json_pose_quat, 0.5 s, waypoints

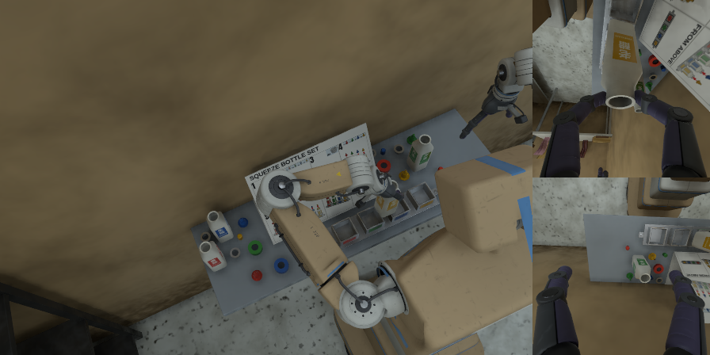R 333 -299 1138, 0 0 -100, 0 100 0, 126, tips 0 -74 146, 0 74 147. L 319 -1 1037, 14 -48 -87, 96 28 0, 30, tips 0 23 145, 0 -24 146. Base. Camera -113 416 2286, 45 -7 -89, -40 -91 -13
{"right": {"position": [0.333, -0.299, 1.138], "rotation": [0.001, 0.000, -1.000, 0.001], "gripper": 0.126, "thumb": [0.000, -0.074, 0.146], "index": [0.000, 0.074, 0.147]}, "left": {"position": [0.319, -0.001, 1.037], "rotation": [0.204, 0.579, 0.774, -0.155], "gripper": 0.030, "thumb": [0.000, 0.023, 0.145], "index": [0.000, -0.024, 0.146]}, "base": [0.000, 0.000, 0.000]}

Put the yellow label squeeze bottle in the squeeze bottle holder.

{"right": {"rotation": [0.001, 0.000, -1.000, 0.000]}, "left": {"position": [0.320, -0.148, 1.017], "rotation": [0.208, 0.576, 0.776, -0.153], "gripper": 0.016, "thumb": [0.000, 0.001, 0.136], "index": [0.000, 0.009, 0.132]}}
